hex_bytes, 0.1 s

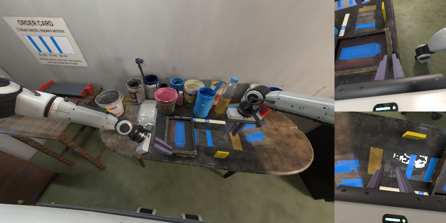R 335 521 324, -1 100 -1, -99 -1 11, 41. L 8 536 235, 67 74 -5, -8 0 -100, 14. Base. Head 6 47. Camera 589, 0 73 68, 100 0 0

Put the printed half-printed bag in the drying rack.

7FB800818800800800D2F800800800800800800FFE800800800800800
